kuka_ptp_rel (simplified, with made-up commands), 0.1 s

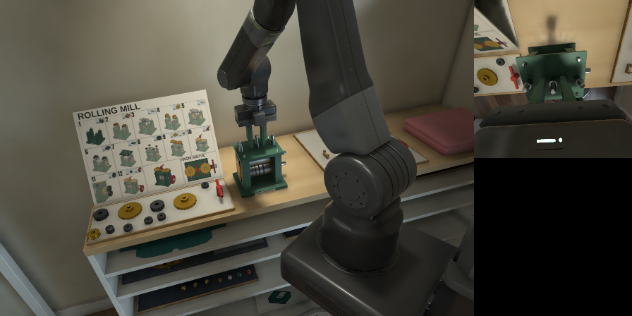R joints 7 31 105 0 43 24, 445 -111 153, 1 0 -100, -51 -86 0, 28. Torso joints 478. Camera -110 457 629, 63 -55 -55, -70 -71 -9

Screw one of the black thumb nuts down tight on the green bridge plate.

PTP_REL {A1 -0.28, A2 -1.94, A3 -1.01, A4 -0.01, A5 2.97, A6 -0.22}
